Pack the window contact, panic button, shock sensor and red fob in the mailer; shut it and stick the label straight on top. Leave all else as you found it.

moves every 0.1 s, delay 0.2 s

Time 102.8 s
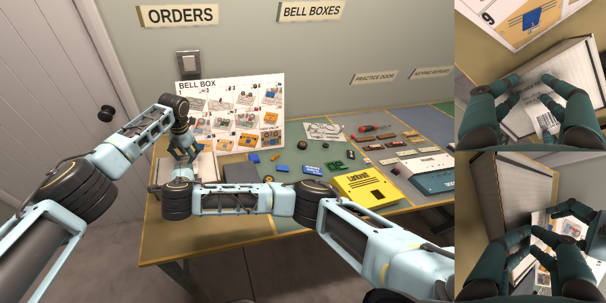C546 R465622341486563577489422562000t519496631i519507631m481505631r481494630e549593300 L461625365499600503593502463033t519525631i519475631m481475631r481524630e435568291 E490546

R500498502492500498500t499500500i500501500m500501500r500501500 Lm500502500
R500497503488500498500t500498500i500502500m500502500r500498500
R500497504486500498500t500496500i500504500m500504500r500496500 Lr500500501
R501498504487500498500t500488500i500510500m500511500r500488500 Lr500500501
R501498504489500498500t500482499i500512500m500514500r500482500
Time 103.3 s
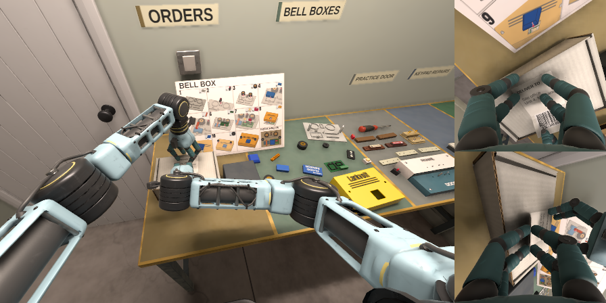C546 R465622342487570570488428569000t519494632i519509631m481507631r481492630e548592300 L461625365500600503593501463033t519525631i519475631m481475631r481525631e435568291 E490546

R501499504491500498500t500483499i500509500r500481500
R501498503493500499500t499487498r500484500 Lr500500501
R501498501494500499500r500489500
R501497499495500500500i500498500m500498499r500496500 Lm500502501
Rt500501500m500497499r500502500 Lt500500501
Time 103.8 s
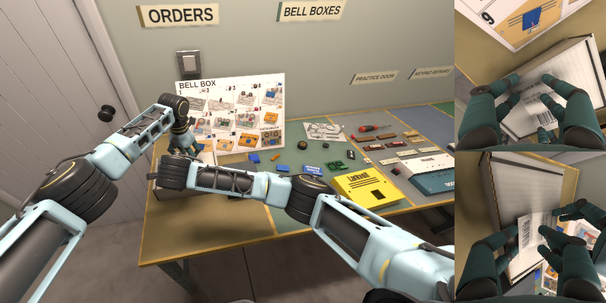C546 R465621343489580559486440579030t519474630i519520631m481520631r481473630e546590301 L461625364500600502593501463033t519525631i519475631m481476631r481525631e436568291 E490546

R502498496t500503501r500505500
R502498494 Lt500499501r500499501
R502498493501500500500 Lm500501500
R502498492504500500500i500501499m500501500
R502499492507500501500t500501500 Lm500501500
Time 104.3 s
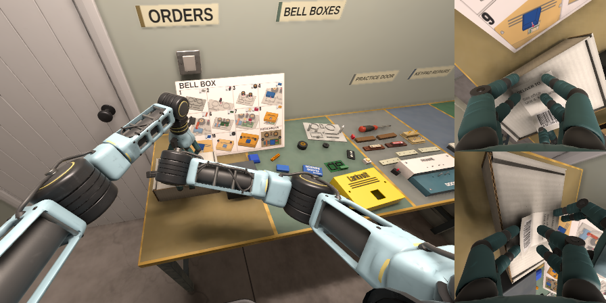C546 R465621343489582557486442580026t518476631i519518631m481518630r481476631e545590301 L461625364500600503593501463033t519525632i519475631m481476631r481525632e435568291 E490546

R502499493507500501500t500503500i500503500m500503500r500504500 Lm500501500
Rt500501500i500501500m500501500r500501500 Lt500501499
R500500498502500500500t500499500
Rt500499500i500499500m500499500
hold
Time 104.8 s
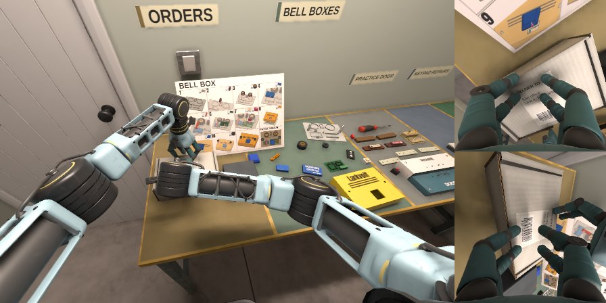C546 R465620340489577563487436576026t518478631i519520631m481520631r481478631e547591301 L461625365500600503593501463032t519524631i519475631m481476631r481524632e435568291 E490546

R500500500
Lr500501500
hold
R500500501
hold
Lm500499500
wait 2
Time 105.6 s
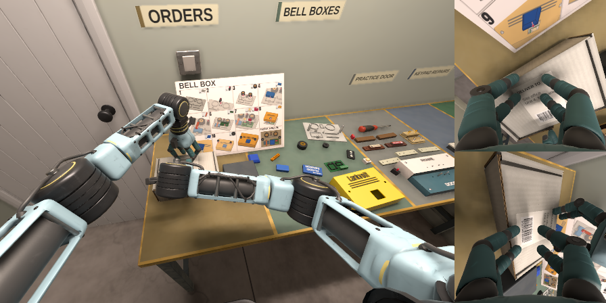C546 R465620340489577563487436576026t518477631i519519630m481519630r481477631e547591301 L461625365499600503593502463033t519525631i519475631m481476631r481525631e435568291 E490546

R501501492504500501500t500504501i500496501m500496501r500504501
R502502484509500502500e506503498 Lt500500501
R505505473514500502500t500505500r500504500
R506510468518500503500t500506500i500498500m500498500r500505500
R506524471520500503500t500505498i500493498m500493498r500507498
R503535480519500504500t500513495i500481492m500481492r500519493 L500504499
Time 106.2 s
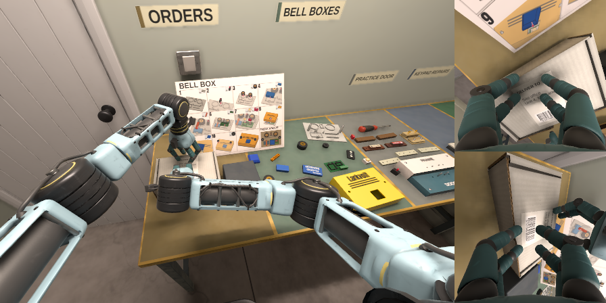C546 R466621335487571569488429570019t518481632i519516631m481516631r481480631e548593300 L461625365500600503593501463033t519524631i519475631m481476631r481524631e435568291 E490546

R501535494515500503500t500503499i500496499m500496499r500504499 L501505493500497501500
R499527504509500502500t500498502i500505502m500505502r500498502e500506495 L502505486500494501500
R499516506t500495503r500494503 L502505479500492500500t500502500
Ri500507502m500507502 L503505474500491500500e472513492
Rt500499500 L503505472500490500500t500503501r500503501
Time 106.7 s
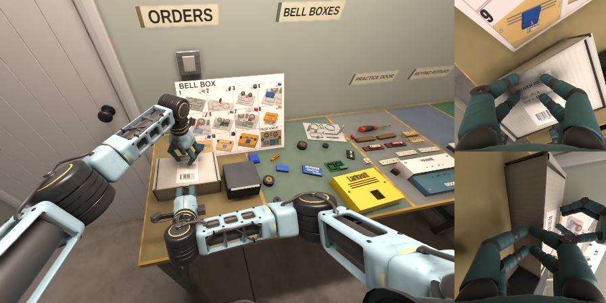C546 R467633329485551585491414550003t518488630i519508629m481508629r481489629e550599295 L461625363499600503594502466031t519523631i519475631m481475631r481523631e433569290 E490546

L504505471500490500500t500502501
Ri500502500 L504505472499490500500r500504501
Ri500502500m500502500 L504505473499490500500m500500501r500504501
L504505475499490500500t499502500r500504501
Ri500503501 L503505478499491500500r500504501
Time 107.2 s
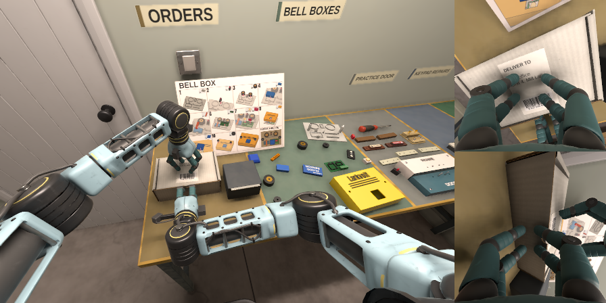C546 R467634330485550585492413549012t518485631i519513631m481513631r481486631e550599295 L463625354499600504597502478032t519524631i519475631m481475631r481523631e421574286 E490546

L503504484t499502500r500504501
Rm500502501
Ri500503501m500502501 L501504495t500501500
hold
Rm500503501 Lm500501500
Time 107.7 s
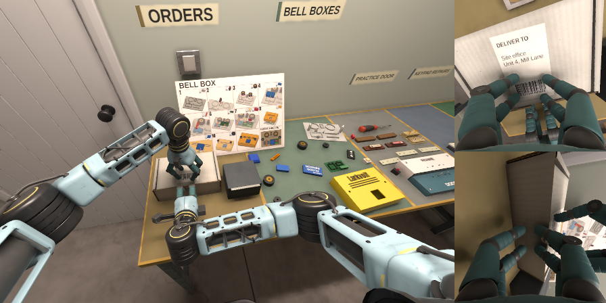C546 R467634330485550585492414550012t518485631i519514631m481514631r481486631e550599295 L464625345499600504599501490034t518526631i519475631m481475631r481525631e417577284 E490546

Ri500503501 Lt501500500
R502498496i500504501 L499498498t501499500
R506495489 L498488498501500500500
R514487482497500499500t500488500i500516501m500514501r500487500 L489477499505501499500t500512500i500487500m500487500r500516500
R524477477492500498500t500484500i500515500m500515500r500484500 L474470499511502498500m500486500r500513499
R531467477487500498500e524492507 L461469499517503497500i500488500r500509499
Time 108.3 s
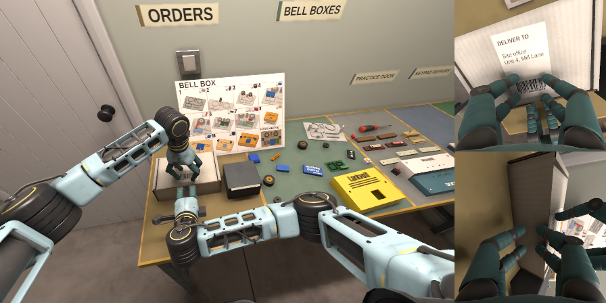C546 R468633327485550585491414550016t518485631i519517631m481516631r481486631e551599295 L464623344499600504599501490034t519526631i519475631m481476631r481527632e417577283 E490546

R535463480484500497500i500505499r500492500 L453471499519504497500
R533464485485500497500 L455475499518504497500
R527471488487501497500 L463480500515504498500e464494472
R519480492491501498500 L476487500510502499500
L488493500
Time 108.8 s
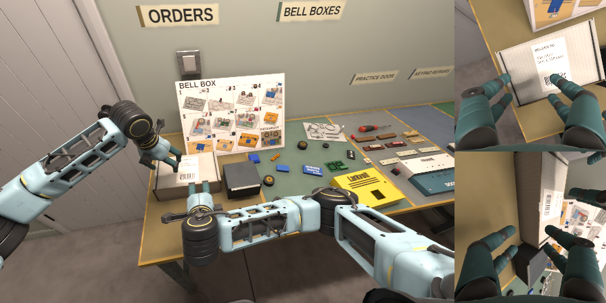C546 R480621320485565575489424564045t518470631i519530631m481531631r481470631e561597297 L449612345504597525599500485059t519538631i519462631m481462631r481538631e399575274 E490546

R505496498 L496497499502500500500
hold
hold
hold
hold
hold
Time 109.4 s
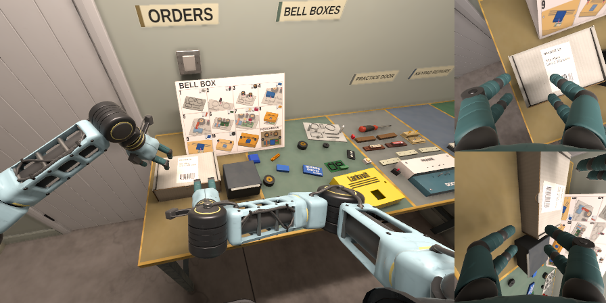C546 R484616318487571569488429570045t518469631i519530631m481531631r481470631e563596297 L443609346506594534599500483059t519538631i519462631m481462631r481538631e393574268 E490546

hold
hold
hold
R501500498
hold
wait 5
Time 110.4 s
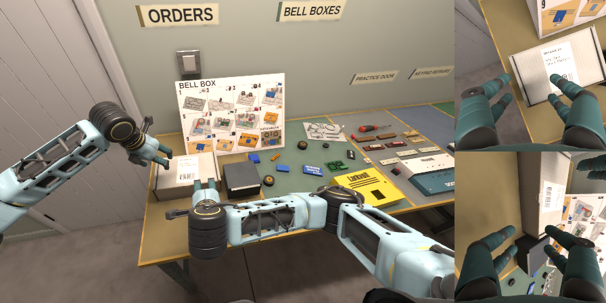C546 R485616317487571570488429570045t518469631i519530631m481531631r481470631e563596297 L443609346506594534599500483059t519538631i519462631m481462631r481538631e393574268 E490546

hold
hold
hold
hold
hold
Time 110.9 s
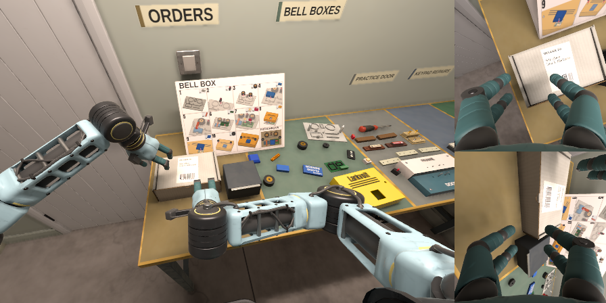C546 R485617317487571570488429570045t518469631i519530631m481531631r481470631e563596297 L443609346506594534599500483059t519538631i519462631m481462631r481538631e393574268 E490546

done
